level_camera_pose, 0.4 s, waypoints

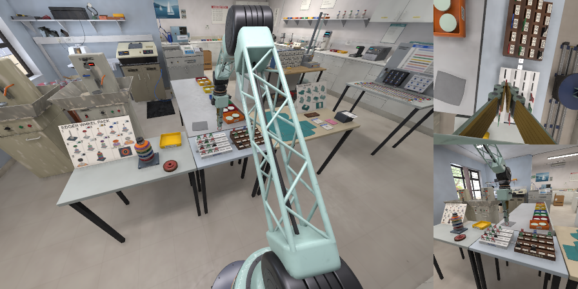R 22 608 953, 0 100 1, 33 1 -94, 2. Camera 787, 0 65 76, 100 0 0
R506652488500600501533501406002

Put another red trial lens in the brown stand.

R546655490500600500533500406000
